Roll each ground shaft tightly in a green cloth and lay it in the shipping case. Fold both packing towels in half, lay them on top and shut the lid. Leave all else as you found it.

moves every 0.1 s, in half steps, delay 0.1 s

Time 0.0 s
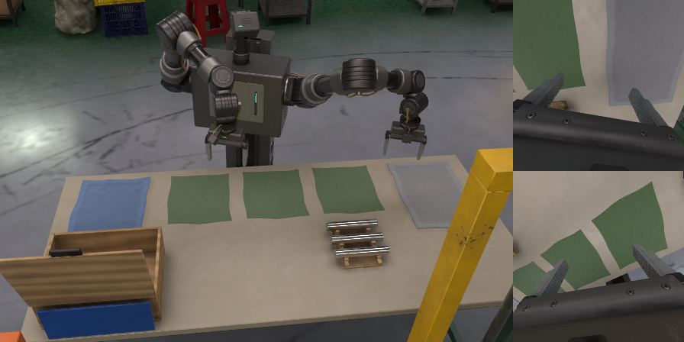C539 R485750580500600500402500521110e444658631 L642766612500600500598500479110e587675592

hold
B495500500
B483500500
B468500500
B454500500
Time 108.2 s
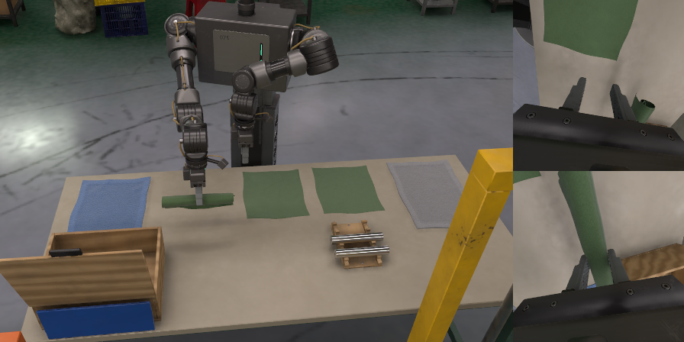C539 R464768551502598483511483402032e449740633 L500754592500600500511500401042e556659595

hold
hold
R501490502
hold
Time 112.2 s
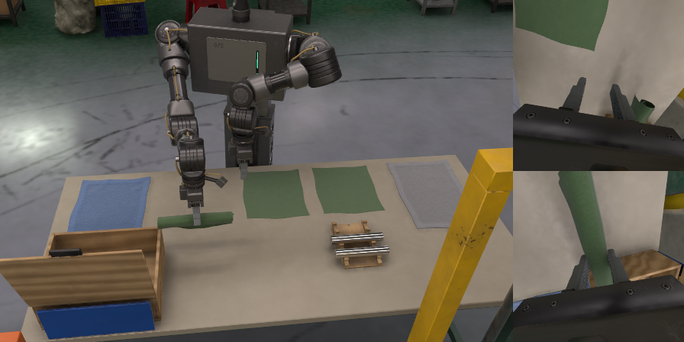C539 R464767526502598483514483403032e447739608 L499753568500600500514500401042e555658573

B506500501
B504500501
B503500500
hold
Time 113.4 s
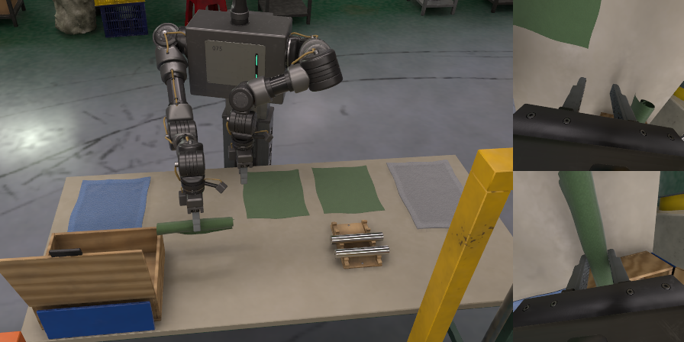C539 R465767520503598483515483403032e446739601 L499753562500600500515500401042e554658567

B510500502
B510500502
B511500502
B510500502
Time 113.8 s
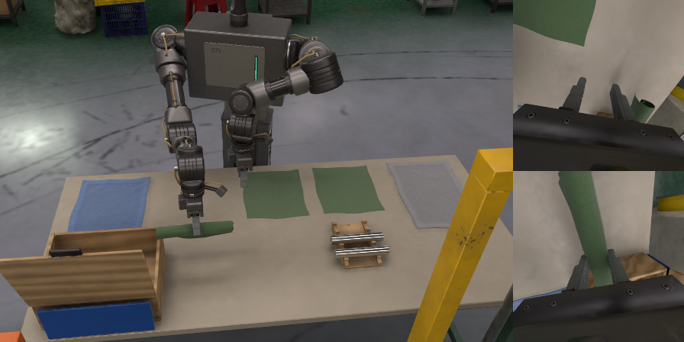C539 R465767516503598483515483403032e446739597 L499753558500600500515500401042e554658564

B509500502
B508500502
B507500501
B506500501
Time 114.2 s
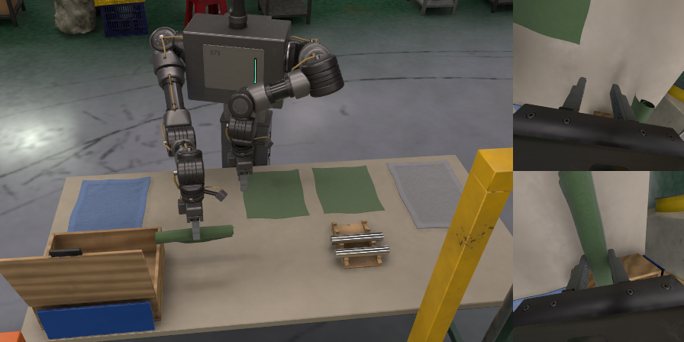C539 R465768512503598483516483403032e446739593 L499753554500600500516500401042e554658560

B504500501
B503500501
hold
B501500500
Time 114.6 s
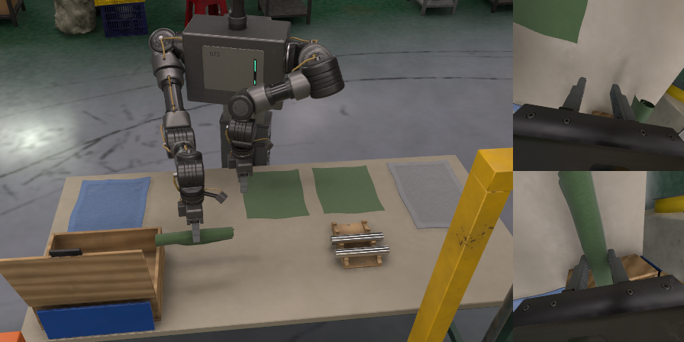C539 R465768509503598483516483403032e446739590 L499753552500600500516500401042e554658558

B502500500
B504500500
B506500501
B507500502
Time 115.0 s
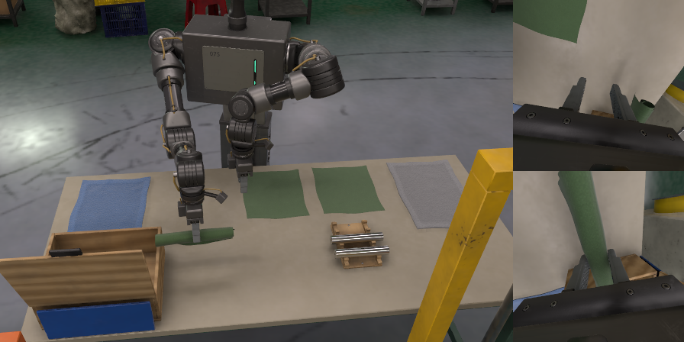C539 R465767509503598483516482403032e446739589 L499753551500600500516500401042e554658557

B508500502
B509500502
B510500502
B511500502
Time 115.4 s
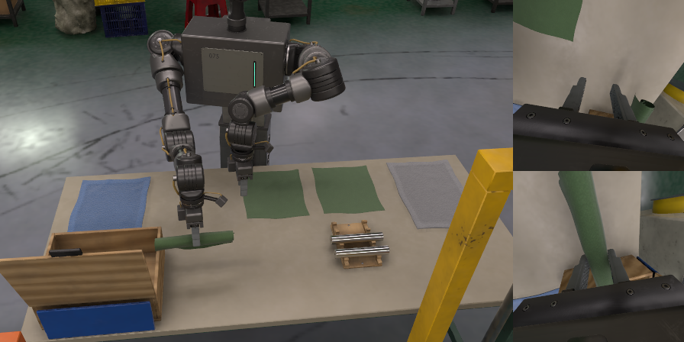C539 R466767505503598483517483403032e446739586 L499753548500600500517500401042e554658554

B510500502
B510500502
B509500502
B509500502
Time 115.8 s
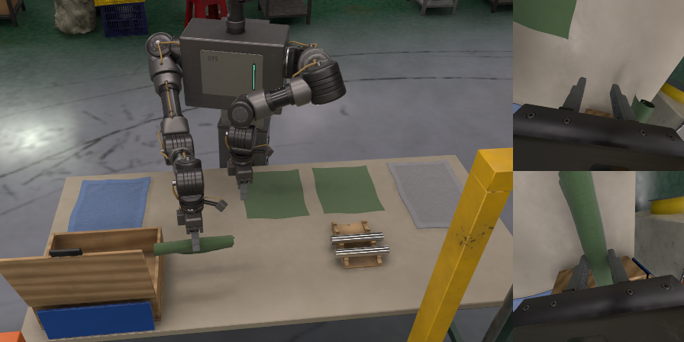C539 R466768500503598483517483403032e445739581 L499753543500600500517500402042e554658550

B507500502
B506500501
B504500501
B503500500
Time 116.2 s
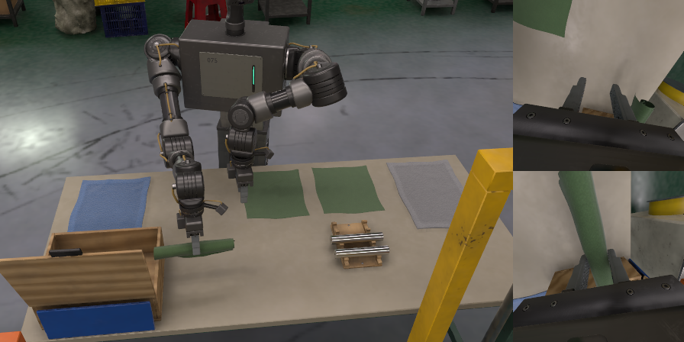C539 R466768497503598483518483403032e445739578 L499753540500600500518500402042e555658547

hold
hold
hold
R493492504 L507500503
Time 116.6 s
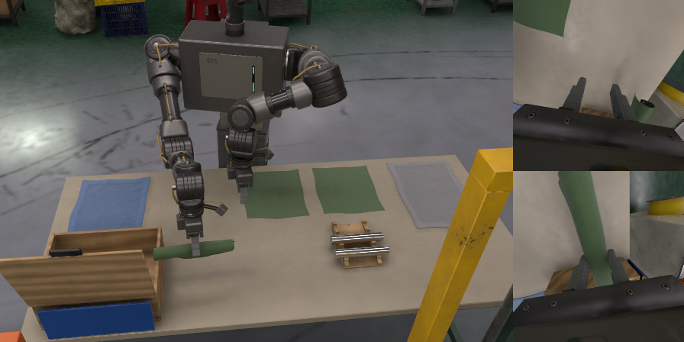C539 R466767496503598483518483403032e445739577 L499753539500600500518500402042e554658547

R485492502 L517502504
R473492503 L531504504
R464492504 L541506505
R453492504498502501500 L555508505500502500500
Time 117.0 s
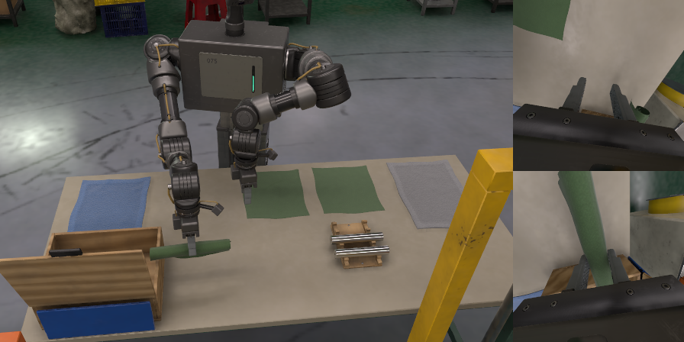C539 R462767497503598483518483403032e444739577 L503754539500600500518500402042e557658547

R443492503 L565510506
R436492503 L574512505500502500500
R428492503499502498500 L581514505500502500503e571504511
R427492504497504499500 L584514506
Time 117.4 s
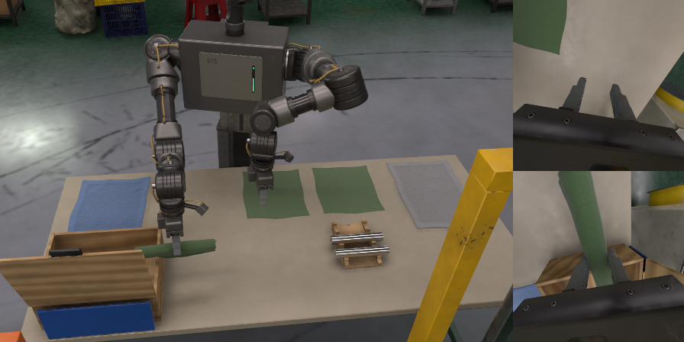C539 R451767497503598482517482403032e438742578 L516756540500600500516500401042e569660547

R427492504 L584514506
R427492504498502501500 L580514506500502500500
R427492504 L583514507
R427492504498502501500 L584514506
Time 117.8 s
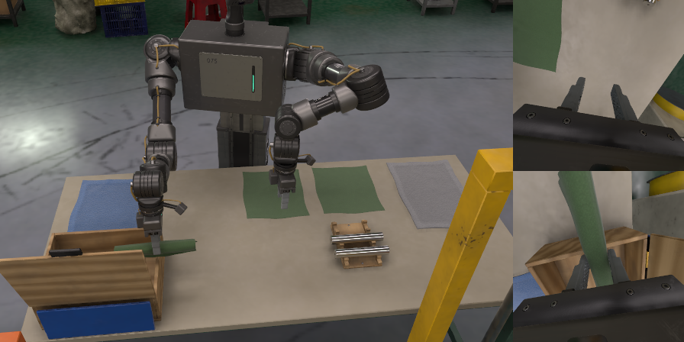C539 R436767497503598481515481403032e432744579 L532759541500600500515500401045e584661551

R428492503 L584514506499502498500
R428490503498504501500 L581514505e568506532
R427492504 L583514507500502500503
R427492504 L583514507500502500500
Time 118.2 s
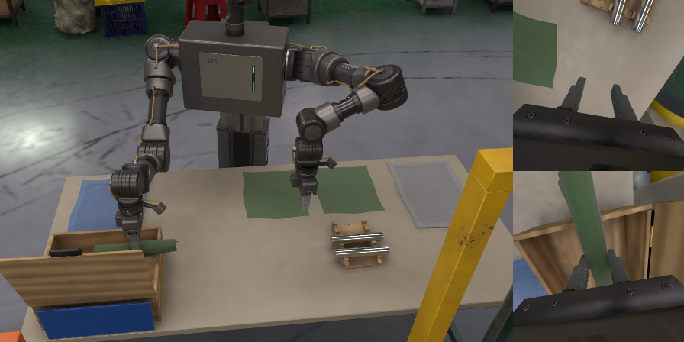C539 R422767497502598481513481403032e425745579 L549762541500600500514500401045e599664556

R427492504497502499500 L583514507
R428492503 L583514504e567532542
R428494503497504499500 L583514504500502500500e568534547
R431506504 L584514506
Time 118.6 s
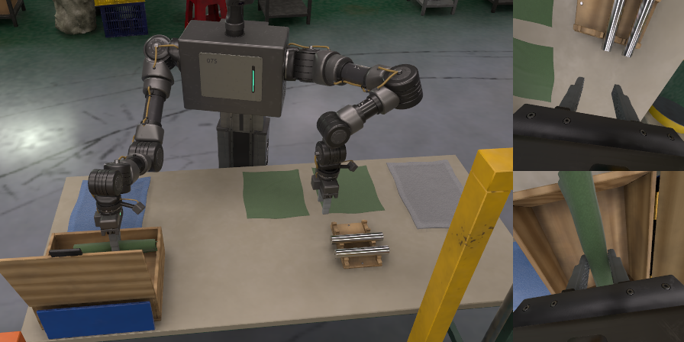C539 R407767497503598480512480403032e418745579 L565765542500600500513500401048e613668565

R439520505 L583514507
R455540507501502502500 L581514505499502498500
R473552506 L581516505499502498503
R488564508503500501500 L579526504
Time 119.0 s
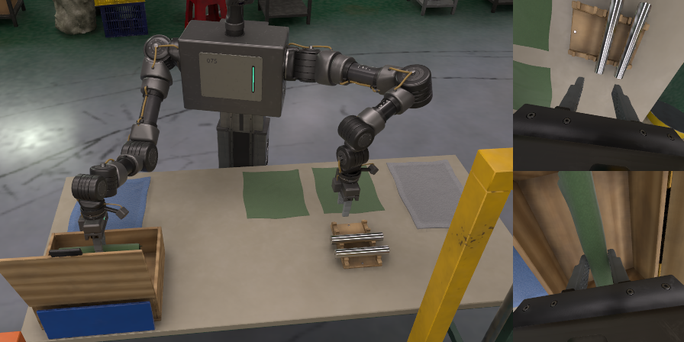C539 R396774498502598480510480403032e413745580 L582768543500600500511500401048e625674575

R497564507 L571538504500502500500
R500560507503500501500 L550552504e520540520
R500556507 L528558503
R499544506 L511556502
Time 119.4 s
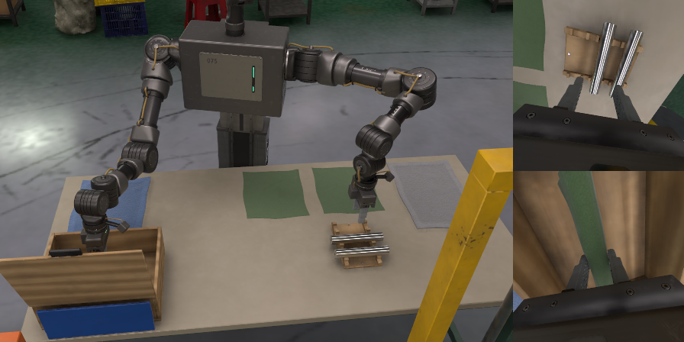C539 R395788499502598482510482402032e412749583 L594777543500600500510501401051e632680582

R499536503 L504548502e500532496
R499522503500500500500 L501536502e501528497
R502512503 L499524503
R502502503 L501512502
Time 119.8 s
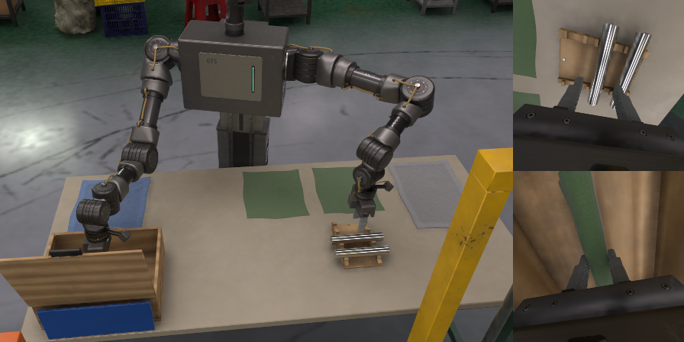C539 R395796499502598482510482402032e412750584 L595786543500600500511500401051e632686582

hold
R501492502500500500500
hold
R501490502
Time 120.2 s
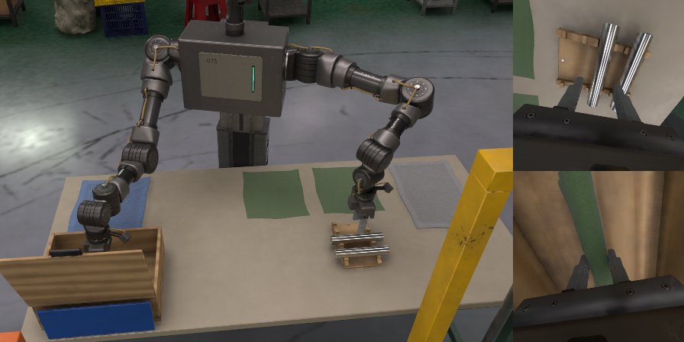C539 R395797499502598482510482402032e412751585 L595787543500600500510500401051e631687581

hold
hold
R501490502 L500498504
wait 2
R502490503
